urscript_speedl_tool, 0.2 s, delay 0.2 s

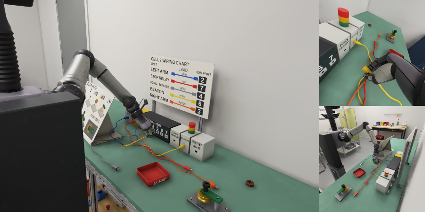R -26 493 1006, 27 91 32, 56 12 -82, 10, tips 13 28 104, 17 51 106, 3 50 104, -11 45 102. Base. Camera 585, 1 32 95, 100 -4 0

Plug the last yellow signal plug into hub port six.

speedl(in_tool([0.049, -0.042, 0.025, -0.09, -0.29, -0.28]), a=5)
rq_move(255)
set_thumb([0.000, 0.000, 0.000])
set_index([0.000, 0.000, 0.000])
set_middle([0.000, 0.000, 0.000])
set_ring([0.000, 0.000, 0.000])
set_base([0.000, 0.000, 0.00])
